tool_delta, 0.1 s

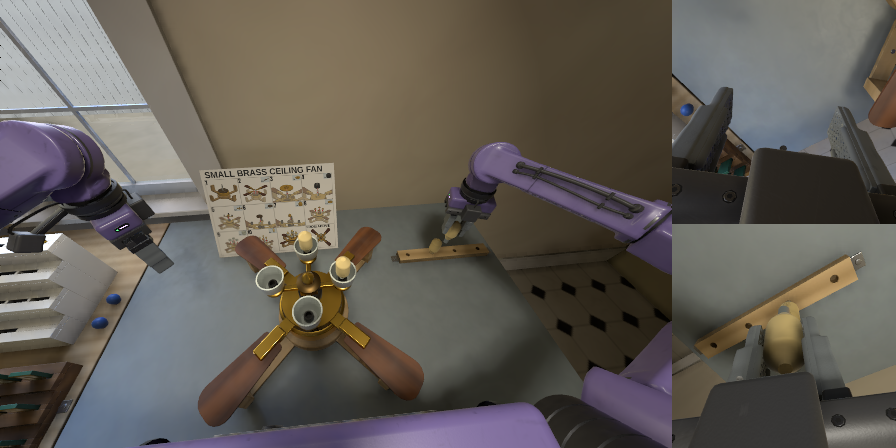R 321 466 399, 1 100 1, -97 0 24, 30. L -359 362 252, 0 100 0, 78 0 -63, 81. Base. Camera 673, 0 75 67, 100 0 0

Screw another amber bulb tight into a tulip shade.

R549548466500501451490 L500500500 B500500500
